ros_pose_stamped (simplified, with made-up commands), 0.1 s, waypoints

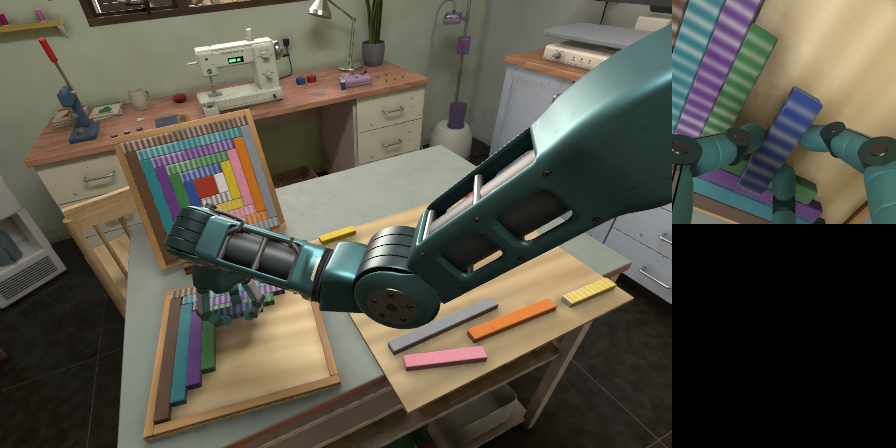R 545 216 67, 0 0 -100, -90 43 0, 30, tips 0 -25 152, 19 11 152, -19 11 152. Base. Camera 73 330 583, 64 -48 -60, -64 -76 -7
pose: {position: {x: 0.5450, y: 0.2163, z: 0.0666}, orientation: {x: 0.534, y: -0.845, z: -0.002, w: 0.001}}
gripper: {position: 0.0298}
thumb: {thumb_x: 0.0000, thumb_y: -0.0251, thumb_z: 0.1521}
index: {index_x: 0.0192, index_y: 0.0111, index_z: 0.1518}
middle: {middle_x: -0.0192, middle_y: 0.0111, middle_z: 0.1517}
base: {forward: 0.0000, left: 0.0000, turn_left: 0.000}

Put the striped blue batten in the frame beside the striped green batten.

pose: {position: {x: 0.5472, y: 0.2147, z: 0.0450}, orientation: {x: 0.528, y: -0.849, z: -0.001, w: 0.002}}
gripper: {position: 0.0158}
thumb: {thumb_x: 0.0000, thumb_y: -0.0209, thumb_z: 0.1503}
index: {index_x: 0.0181, index_y: 0.0080, index_z: 0.1505}
middle: {middle_x: -0.0181, middle_y: 0.0071, middle_z: 0.1503}
base: {forward: 0.0001, left: 0.0000, turn_left: 0.000}
